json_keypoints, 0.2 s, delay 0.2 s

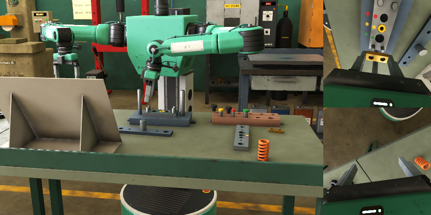R 406 -350 145, 1 0 -100, 0 100 0, 110. L 460 121 105, 5 -18 -98, 97 26 0, 56. Base. Camera 1781 804 474, -87 -41 -27, -42 91 -2
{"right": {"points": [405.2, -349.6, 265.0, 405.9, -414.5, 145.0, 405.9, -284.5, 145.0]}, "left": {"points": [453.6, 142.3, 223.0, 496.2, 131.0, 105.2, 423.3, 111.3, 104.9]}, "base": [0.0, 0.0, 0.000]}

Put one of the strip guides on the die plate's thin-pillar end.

{"right": {"points": [404.9, -349.5, 265.2, 405.6, -414.5, 145.1, 405.6, -284.5, 145.2]}, "left": {"points": [453.5, 142.0, 211.2, 491.5, 129.2, 93.4, 428.3, 112.1, 93.1]}, "base": [0.0, -0.1, 0.000]}
